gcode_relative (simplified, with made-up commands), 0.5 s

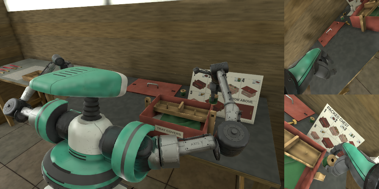R 620 -362 1027, -1 0 -100, 100 2 -1, 35, tips 15 20 124, 24 70 125, 6 72 125, -10 42 56, -22 42 51. L 401 380 1052, 0 0 -100, -97 26 0, 8, tips 15 -30 124, 15 -63 126, 6 -43 74, -10 -40 66, -22 -40 59. Base. Camera -276 -453 1499, 76 46 -47, 49 -87 -6

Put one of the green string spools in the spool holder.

T1 G91 G1 X20.6 Y77.6 Z-45.9 A0.0 B0.0 C0.0 S20.7
T2 G91 G1 X0.0 Y0.0 Z0.0 A0.0 B0.0 C0.0 S8.0
